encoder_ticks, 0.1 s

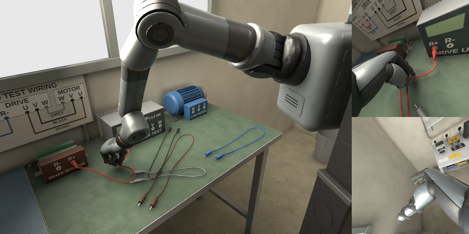R joints 6 86 51 122 -100 92 -56, 450 -306 566, 76 52 -39, 42 -85 -32, 96, tips 17 -13 122, 29 106 123, 6 107 125, -18 107 121. L joints 61 125 -120 109 -164 23 -47, 239 653 36, 15 -1 -99, -39 -92 -5, 0, tips 17 -39 123, 24 -55 125, 6 -54 123, -13 -40 62. Torso joints 676. Base. Camera -474 517 566, 88 -11 -46, -14 -99 -3
2111,3028,2631,3433,915,3092,1410,96,17,-13,122,29,106,123,6,107,125,-18,107,121,2740,3474,677,3286,188,2307,1508,0,17,-39,123,24,-55,125,6,-54,123,-13,-40,62,676,0,0,2048

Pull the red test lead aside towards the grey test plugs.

2111,3029,2631,3433,915,3092,1410,96,17,-13,122,29,106,124,6,107,125,-18,107,121,2740,3474,677,3287,189,2309,1509,30,17,-23,123,26,-70,124,6,-70,124,-13,-41,66,676,0,0,2048
